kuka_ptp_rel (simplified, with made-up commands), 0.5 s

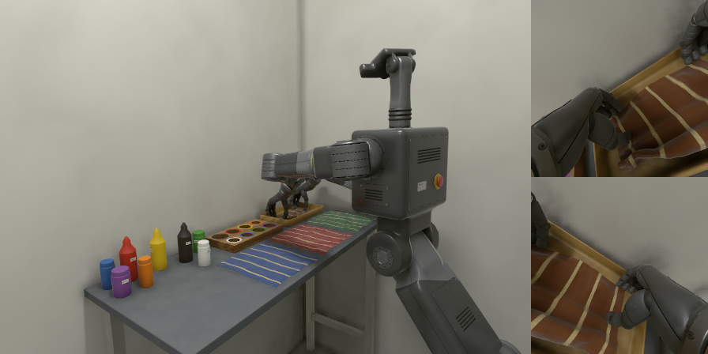R joints 52 19 -24 57 39 -66 -4, 662 -231 22, -4 10 -99, 97 23 -1, 53, tips 15 13 124, 21 81 126, 4 81 125, -12 82 122, -28 84 109. L joints 84 0 -105 60 53 -62 91, 611 -50 22, 1 -10 -99, -97 -23 1, 42, tips 15 -19 125, 21 -76 126, 4 -76 125, -13 -76 122, -28 -78 110. Torso joints 323. Base. Camera -507 937 448, 77 -62 -16, -63 -77 -3

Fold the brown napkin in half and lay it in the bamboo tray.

R: PTP_REL {A1 -0.49, A2 -0.03, A3 0.19, A4 -0.18, A5 0.08, A6 1.15, A7 -0.42}
R: GRIP(53.6)
L: PTP_REL {A1 -0.43, A2 -0.16, A3 -0.41, A4 -0.04, A5 -1.10, A6 0.27, A7 0.83}
L: GRIP(42.2)
